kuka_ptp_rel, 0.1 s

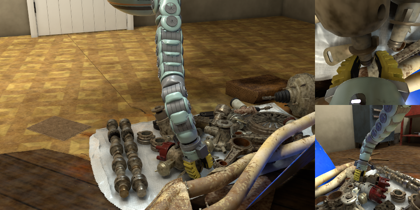R joints 5 12 4 7 30 -22 -43, 595 2 41, 4 35 -94, -34 89 31, 35. Torso joints 11. Camera 1700 -518 741, -88 30 -36, 32 95 -1

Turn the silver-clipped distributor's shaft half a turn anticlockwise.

PTP_REL {A1 0.26, A2 0.19, A3 -0.05, A4 -0.33, A5 0.32, A6 0.03, A7 -0.36}
GRIP(33.3)
